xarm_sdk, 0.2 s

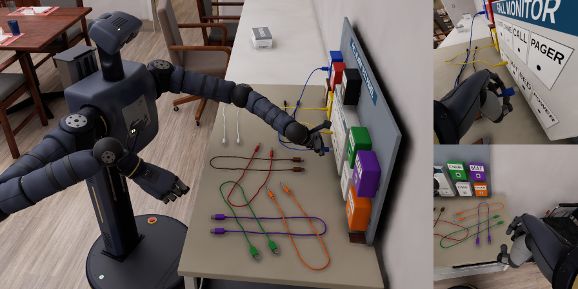R 441 -249 224, 3 50 -86, 100 -7 0, 14, tips 18 26 107, 18 67 108, 6 43 75, -10 40 67, -21 39 59. L 709 334 50, 46 21 -86, 31 -95 -7, 3, tips 19 -36 106, 18 -63 108, 6 -44 63, -10 -42 56, -22 -41 51. Base. Camera 949 -910 941, -40 72 -57, 88 47 -4
right.set_servo_cartesian([440.6, -249.4, 223.7, -179.8, -30.1, 85.7])
right.set_gripper_position(127)
right.move_thumb(17.5, 26.1, 106.6)
right.move_index(17.6, 67.4, 107.8)
right.move_middle(6.1, 43.4, 74.5)
right.move_ring(-9.9, 40.0, 66.6)
right.move_little(-21.3, 39.0, 59.2)
left.set_servo_cartesian([709.4, 333.7, 50.0, -175.4, -30.3, 15.5])
left.set_gripper_position(25)
left.move_thumb(18.6, -35.8, 106.0)
left.move_index(18.1, -63.0, 108.5)
left.move_middle(6.3, -44.4, 63.0)
left.move_ring(-10.3, -41.8, 56.2)
left.move_little(-21.8, -41.5, 51.4)
base.move(0.0, 0.0, 0.0)

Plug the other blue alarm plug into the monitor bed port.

right.set_servo_cartesian([440.5, -249.3, 223.8, -179.8, -30.1, 85.8])
right.set_gripper_position(128)
right.move_thumb(17.5, 25.9, 106.7)
right.move_index(17.6, 67.5, 107.9)
right.move_middle(6.1, 43.5, 74.7)
right.move_ring(-9.9, 40.1, 66.8)
right.move_little(-21.1, 39.0, 59.0)
left.set_servo_cartesian([714.8, 334.5, 49.8, -175.4, -29.9, 16.0])
left.set_gripper_position(0)
left.move_thumb(22.4, -64.9, 81.3)
left.move_index(26.3, -28.7, 80.4)
left.move_middle(6.3, -44.4, 62.9)
left.move_ring(-10.5, -42.1, 56.0)
left.move_little(-21.4, -41.5, 51.3)
